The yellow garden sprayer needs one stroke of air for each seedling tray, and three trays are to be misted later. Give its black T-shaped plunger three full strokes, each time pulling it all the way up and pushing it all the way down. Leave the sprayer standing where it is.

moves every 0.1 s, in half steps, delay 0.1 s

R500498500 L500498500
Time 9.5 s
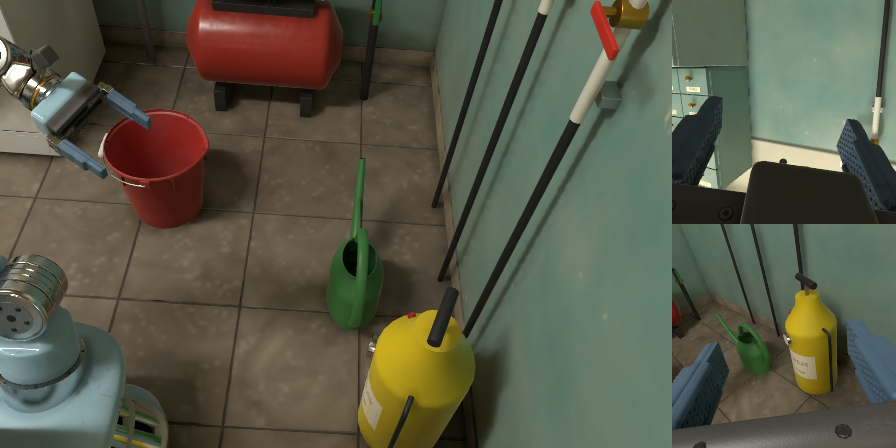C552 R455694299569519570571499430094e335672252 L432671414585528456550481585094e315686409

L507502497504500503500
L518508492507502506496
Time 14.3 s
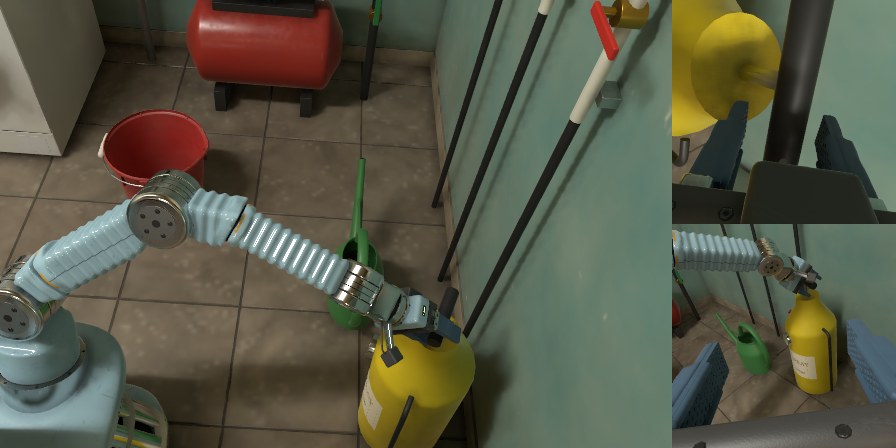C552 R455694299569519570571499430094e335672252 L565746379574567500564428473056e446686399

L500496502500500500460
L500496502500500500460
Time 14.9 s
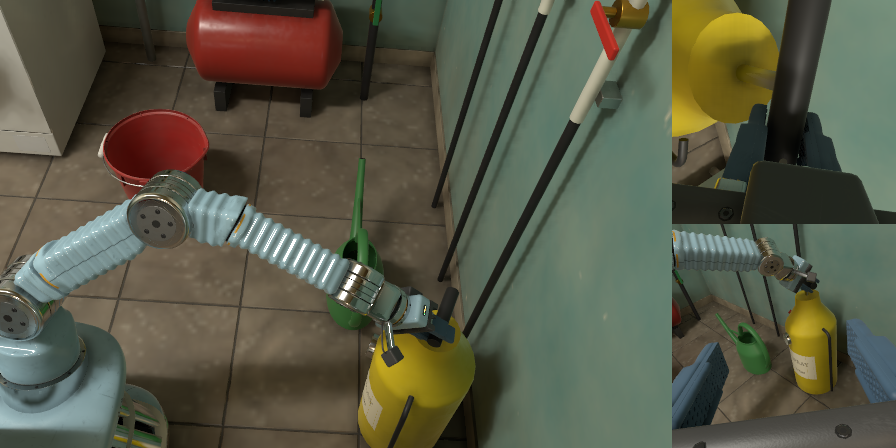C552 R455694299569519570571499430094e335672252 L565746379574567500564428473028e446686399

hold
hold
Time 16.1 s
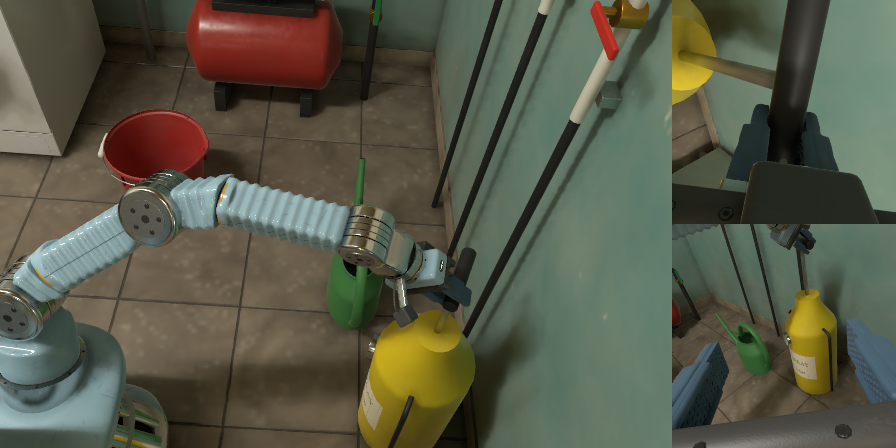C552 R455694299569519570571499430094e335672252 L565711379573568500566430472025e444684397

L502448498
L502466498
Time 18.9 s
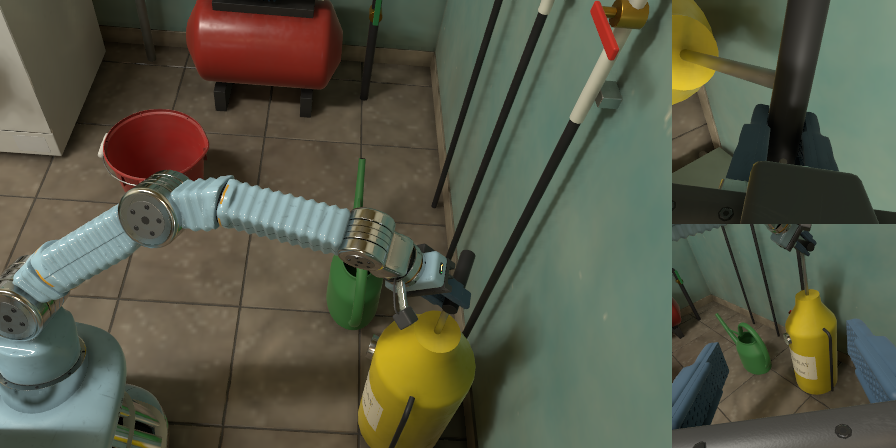C552 R455694299569519570571499430094e335672252 L565712379573569499566430473025e444684397

L502436502
L502458502
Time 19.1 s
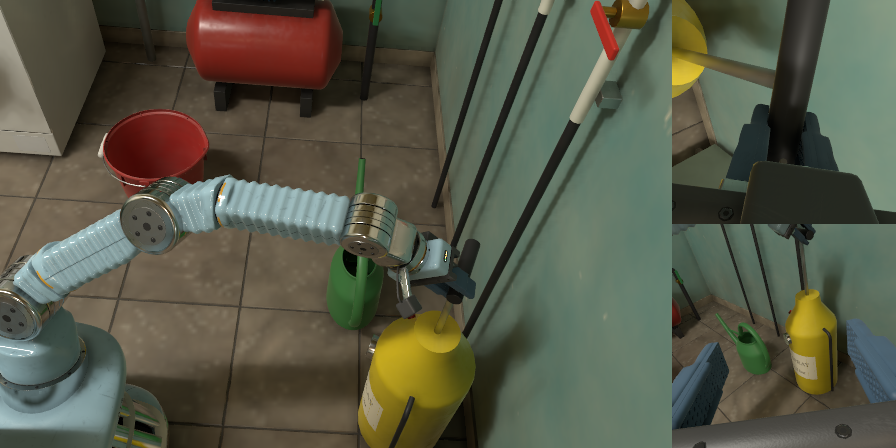C552 R455694299569519570571499430094e335672252 L565705379573569499566430473025e446685395

L502490502
L502520502
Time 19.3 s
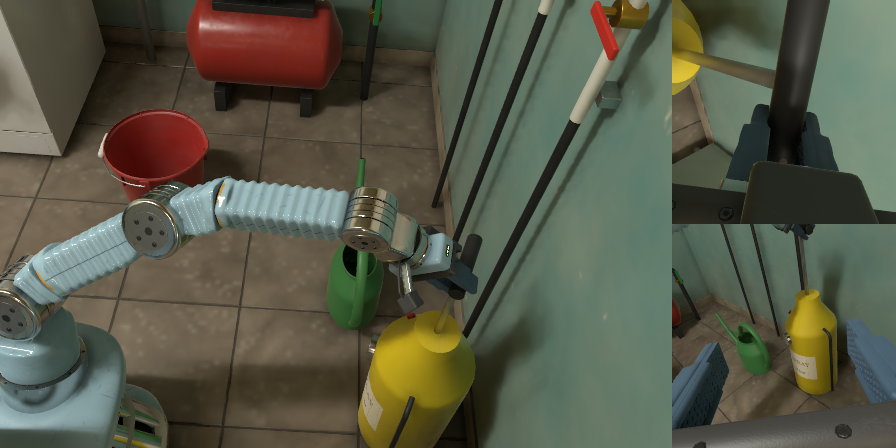C552 R455694299569519570571499430094e335672252 L565703379573568499566430473025e446686393

L502558502e488488530
L502590502
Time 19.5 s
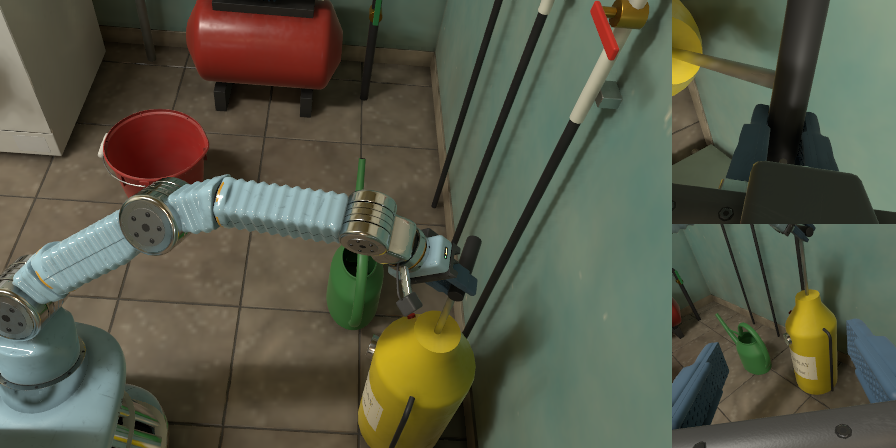C552 R455694299569519570571499430094e335672252 L565705379574567500565429473025e446685394

L502610502
L502616502
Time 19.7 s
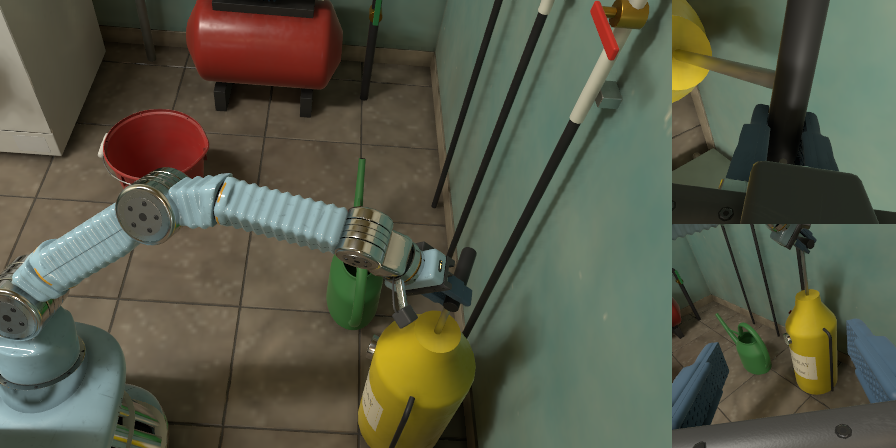C552 R455694299569519570571499430094e335672252 L565715379575567500564428473025e444683398

L502622502
L500616502
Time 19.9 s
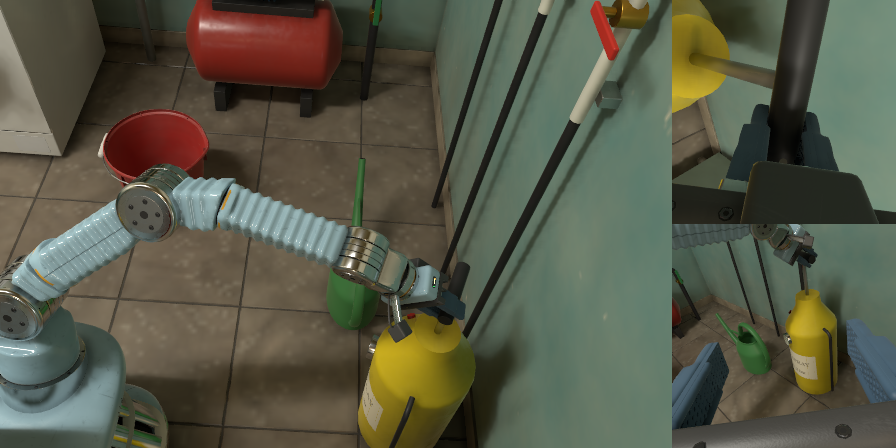C552 R455694299569519570571499430094e335672252 L565726379575567499564428474025e444683399

L500600502
L502578502
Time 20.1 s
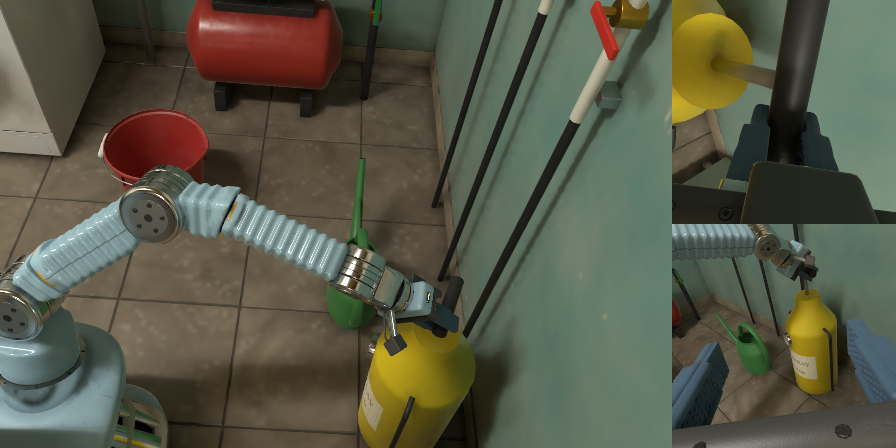C552 R455694299569519570571499430094e335672252 L565738379575567499564428474025e444684399

L502550502
L502530502
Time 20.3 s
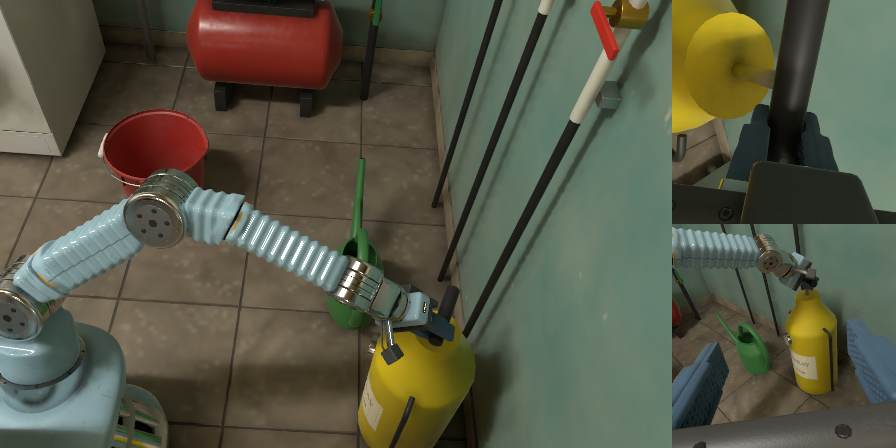C552 R455694299569519570571499430094e335672252 L565745379575567499564428474025e446685398

L500502502
L502482502e500502508
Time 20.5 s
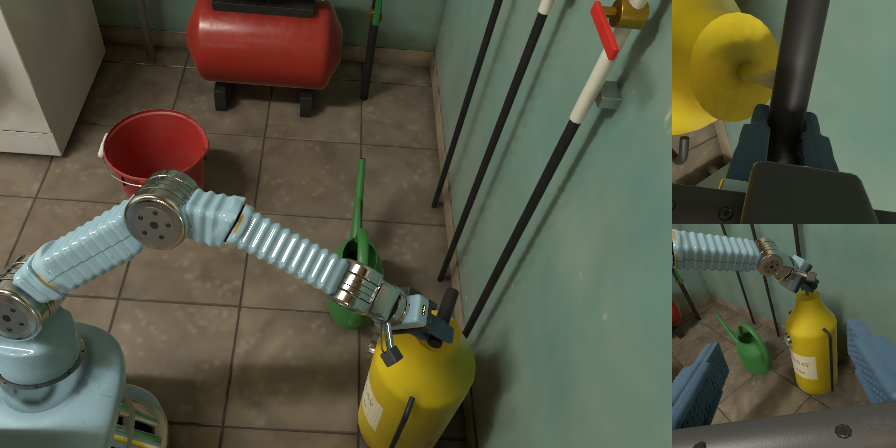C552 R455694299569519570571499430094e335672252 L565745379575567499564428474025e446685398

L502444502e494496511
L502400502e490490510
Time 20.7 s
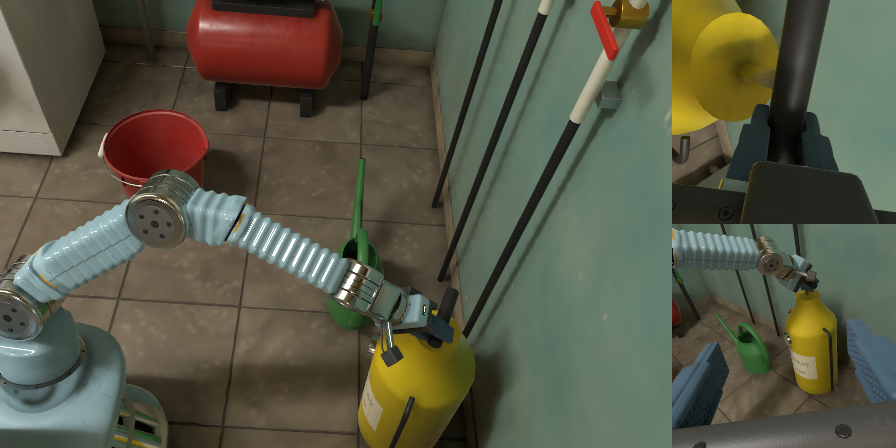C552 R455694299569519570571499430094e335672252 L565745379574568499565429473025e446686398

L502374502e489486504
L502370502e491488496
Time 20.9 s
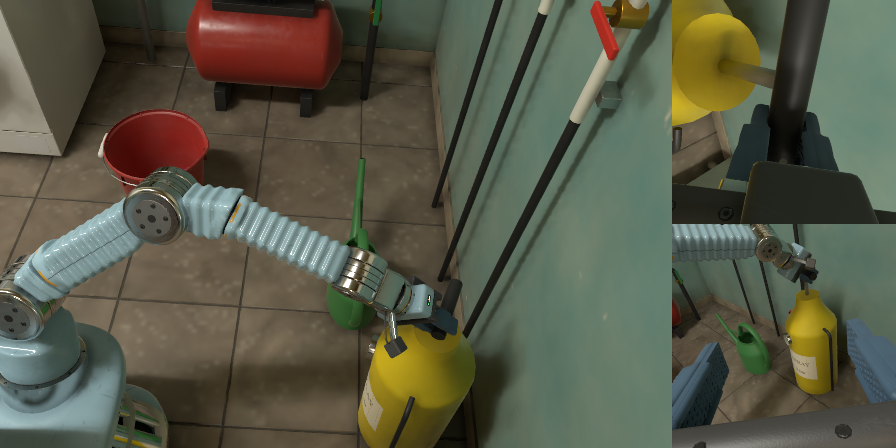C552 R455694299569519570571499430094e335672252 L565735379573568500566430473025e445685399

L502368502e496492489
L502372502e501500484
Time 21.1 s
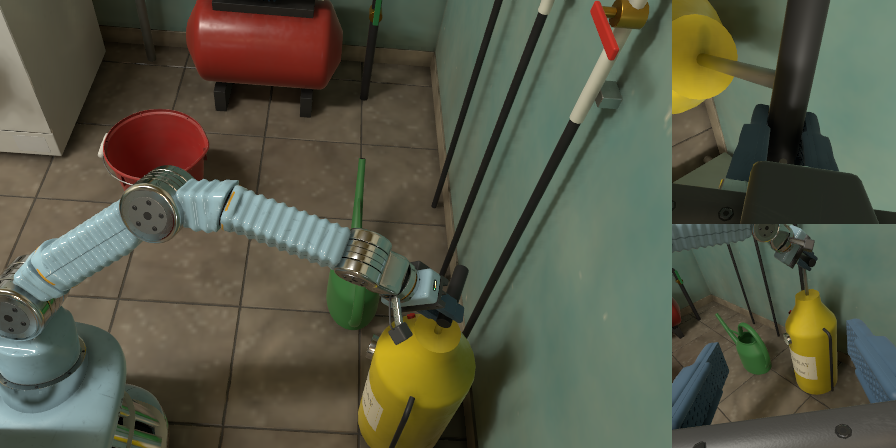C552 R455694299569519570571499430094e335672252 L565723379573569499566430473025e444684399

L502388502e506506479
L502410502e511510478
